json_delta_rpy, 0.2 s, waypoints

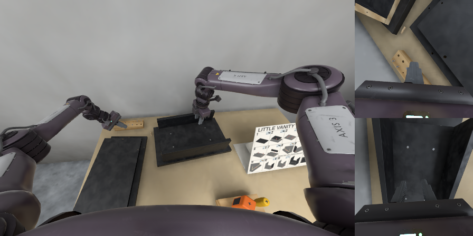R 581 -120 954, 0 0 -100, -93 -36 0, 36. L 597 352 860, 17 -50 -85, -64 60 -49, 0. Base. Head 0 50. Camera 140 9 1501, 64 -1 -77, 0 -100 1

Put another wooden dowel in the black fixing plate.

{"right": {"position": {"x": -3.9, "y": -6.5, "z": 1.0}, "rotation": {"roll": 0.2, "pitch": -0.3, "yaw": -0.1}}, "left": {"position": {"x": -3.2, "y": -5.3, "z": 4.1}, "rotation": {"roll": 0.2, "pitch": -0.3, "yaw": 0.5}}, "base": {"forward": -1.6, "left": 1.4, "turn_left": -0.1}}
